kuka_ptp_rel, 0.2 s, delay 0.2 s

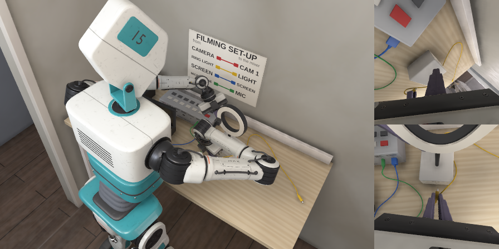R joints 71 42 -96 125 -133 83 97, 410 -146 862, 34 -3 -94, -16 -99 -3, 11. L joints 66 6 -72 52 -85 61 90, 566 -105 889, 0 -65 -76, 83 -43 36, 0. Torso joints 407. Base. Camera -409 -647 2049, 54 43 -72, 65 -76 2

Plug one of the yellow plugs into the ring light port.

R: PTP_REL {A1 -0.49, A2 -0.36, A3 -0.45, A4 -0.58, A5 -0.76, A6 -0.42, A7 -0.42}
R: GRIP(0.0)
L: PTP_REL {A1 -0.01, A2 0.00, A3 0.03, A4 -0.06, A5 0.04, A6 0.02, A7 -0.08}
